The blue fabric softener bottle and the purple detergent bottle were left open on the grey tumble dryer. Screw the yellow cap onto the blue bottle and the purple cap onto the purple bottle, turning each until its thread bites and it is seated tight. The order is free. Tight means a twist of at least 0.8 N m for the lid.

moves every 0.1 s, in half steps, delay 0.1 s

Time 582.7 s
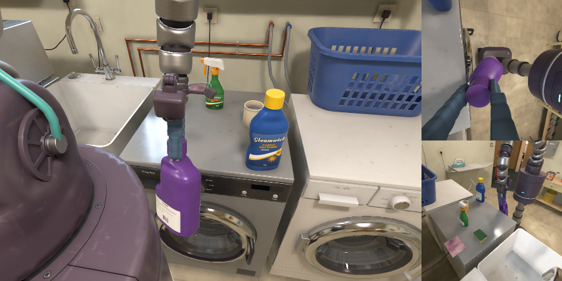C539 R474611361494594466501466406057e490485362

Re489510516
hold
hold
hold
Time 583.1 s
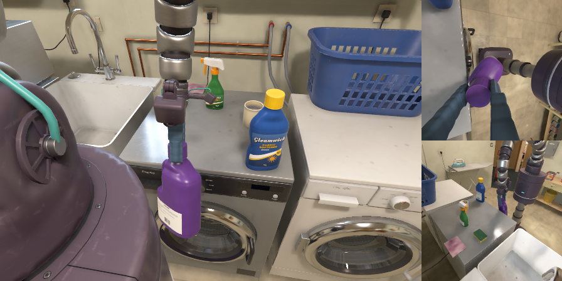C539 R474613362495594466501466406057e489487364

R502488498496500499500
hold
hold
R499488496
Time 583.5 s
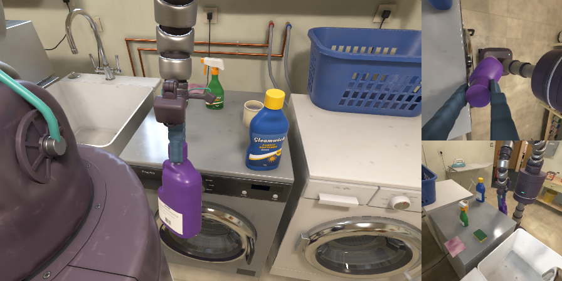C539 R475613362496594466501466406057e489487364

hold
hold
hold
hold
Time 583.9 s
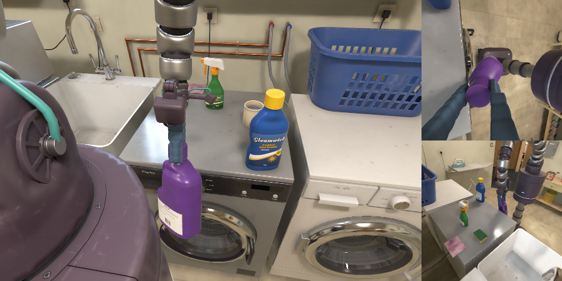C539 R474613362495594466501466406057e489487364

hold
hold
R501488504494500501500
R501486508490502500500
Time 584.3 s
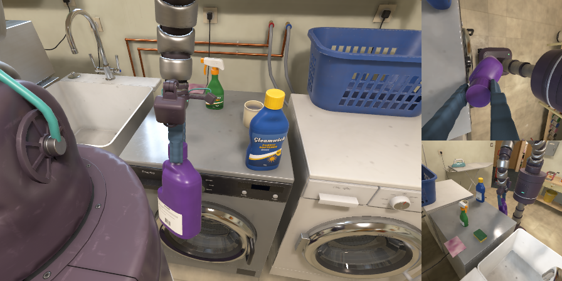C539 R474613362495594466501466406057e489487364

R502486512486502499500
R501488518486502499500
R502486520484504499500e451520552
R498486523485504497500e451514554
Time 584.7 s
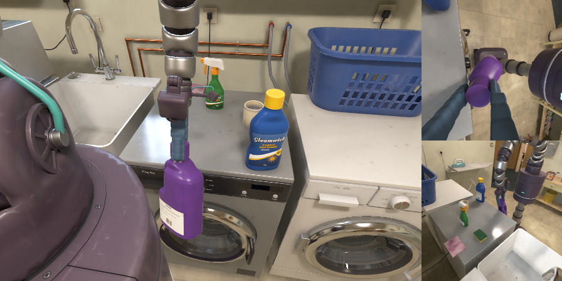C539 R475613364493590458499458409057e484491369

R494490521489508494500e455514543
R494492521492516489500
R496494521495522485500
R496492521495524483500
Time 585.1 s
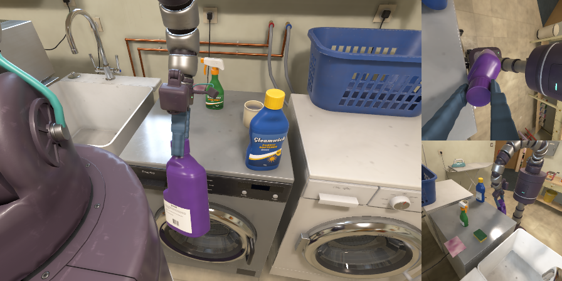C539 R474613367491586449492449414057e476495378

R496494521495524483500
R498496523494524481500
R498496521496524480500
R497496519498522480500
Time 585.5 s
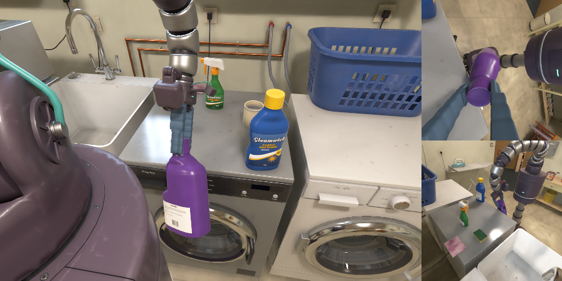C539 R473613370490584446475445420056e471499381

R499496516498522480500
R501498518500522480500
R501500516502522479500
R501500516502522479500
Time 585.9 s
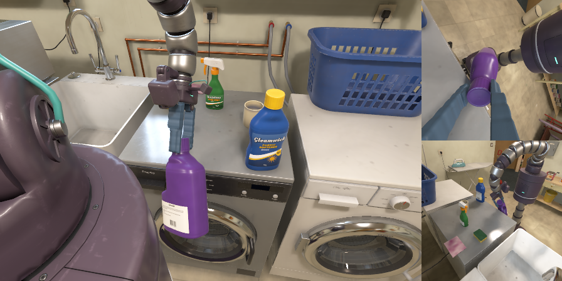C539 R472613371490582444460445426056e469501383

R499500516500524480500
R501500518500522480500e475508498
R503500518502518479500
R506500519505514481500
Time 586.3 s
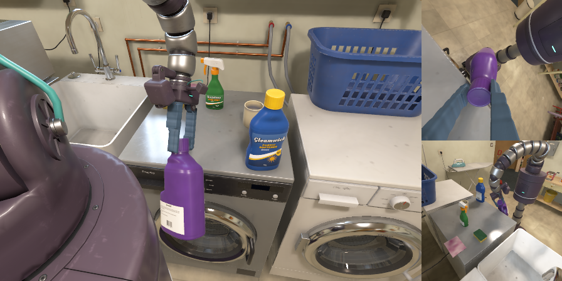C539 R471613371489582443447447434056e467503383

hold
R506490521508506490500
hold
R506488523
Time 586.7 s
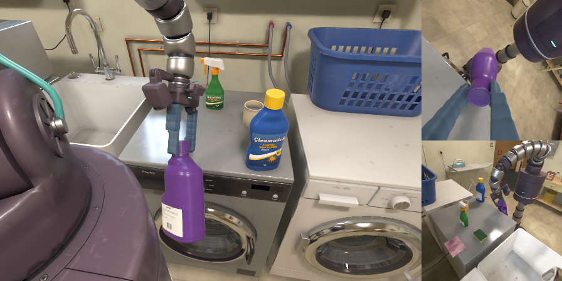C539 R471615370490581443441449437056e465505383

hold
R507490525508506490500
R507490525510510488500
R507492527509512484500
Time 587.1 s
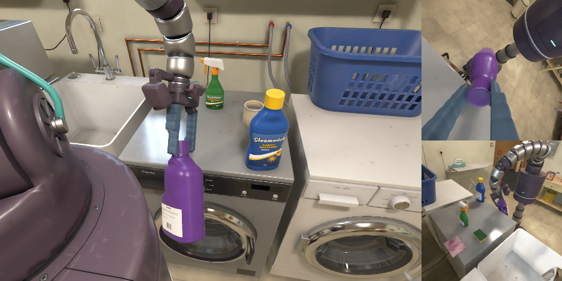C539 R470615370490581443440449438056e465505383

R507496529509514482500e495482497
R510496531509514482500e500480500
R510494531511512484500e503474495
R502488502500498502500e499494496
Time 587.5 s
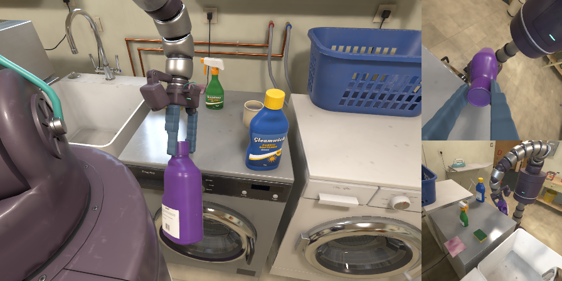C539 R470615370491581442434452443056e464505384

hold
R499486504
hold
R500484510
